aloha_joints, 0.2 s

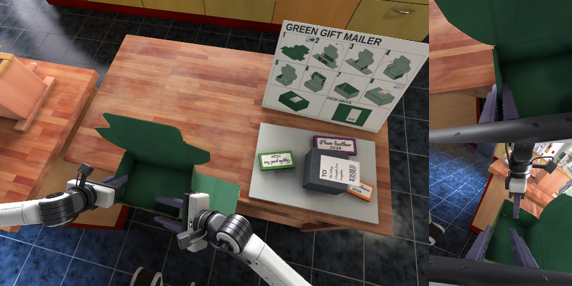R joints 67 48 -70 114 -76 48 -57, 430 6 952, 6 83 -56, 93 16 34, 43. L joints 76 51 -82 123 -128 82 -107, 499 191 876, 50 0 -86, 0 -100 0, 9. Torso joints 317. Base. Camera 401 -195 1614, 36 14 -92, 23 -97 -5
[1.325, 0.889, -1.438, 2.149, -2.233, 1.439, -1.874, 0.07, 1.161, 0.842, -1.219, 1.983, -1.333, 0.835, -0.992, 0.34, 0.317, 0.000, 0.000, 0.000]

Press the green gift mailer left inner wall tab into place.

[1.326, 0.885, -1.438, 2.142, -2.226, 1.443, -1.876, 0.05, 1.171, 0.825, -1.221, 1.977, -1.355, 0.833, -0.997, 0.34, 0.317, 0.000, 0.000, 0.000]
